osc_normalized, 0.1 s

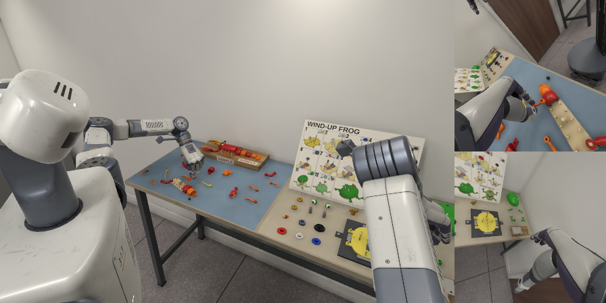R 633 -128 289, 0 0 -100, 100 0 0, 96, tips 15 -12 123, 21 106 124, 4 106 125, -13 107 122, -28 104 102. L 338 573 57, 1 -2 -100, -35 94 -2, 0, tips 15 -38 125, 16 -55 126, 6 -44 66, -10 -42 59, -22 -41 54. Base. Camera 228 -386 685, 24 85 -48, 96 -29 -3

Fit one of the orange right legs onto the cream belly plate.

[0.000, 0.000, 0.000, 0.000, 0.000, 0.000, -1.00, 0.000, 0.000, 0.000, 0.000, 0.000, 0.000, 0.000, 0.000, 0.000, 0.000, 0.000, 0.000, 0.000, 0.000, 0.000, -0.016, 0.031, -0.043, 0.003, -0.001, -0.044, 1.00, 0.000, 0.000, 0.000, 0.000, 0.000, 0.000, 0.000, 0.000, 0.000, 0.000, 0.000, 0.000, 0.000, 0.000, 0.000, 0.000, 0.000, 0.000]
